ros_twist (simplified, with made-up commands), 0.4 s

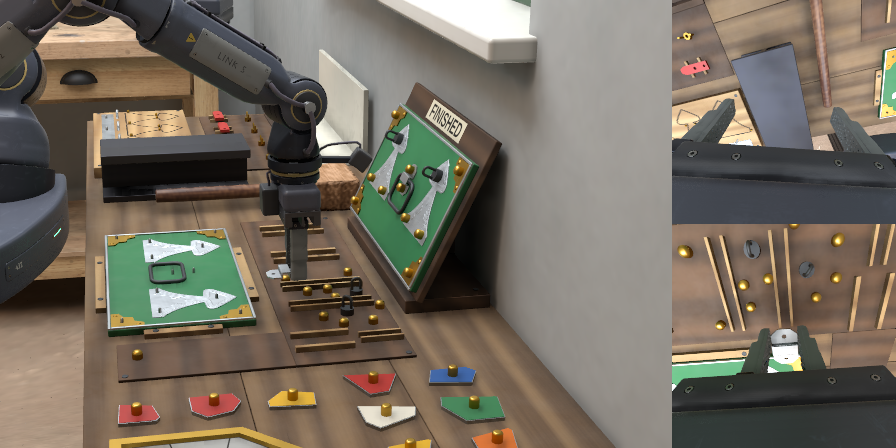R 555 -58 61, 1 0 -100, 33 -95 0, 30. L 330 450 228, 0 0 -100, 0 -100 0, 110. Base. Camera 775 -1411 590, -12 94 -32, 99 13 1

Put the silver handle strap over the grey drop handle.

right_twist: {linear: {x: -0.212, y: 0.119, z: 0.001}, angular: {x: 0.00, y: 0.00, z: 0.00}}
right_gripper: {position: 0.022}
left_twist: {linear: {x: 0.000, y: 0.000, z: 0.000}, angular: {x: 0.00, y: 0.00, z: 0.00}}
left_gripper: {position: 0.110}
cmd_vel: {linear: {x: 0.000, y: 0.000}, angular: {z: 0.000}}
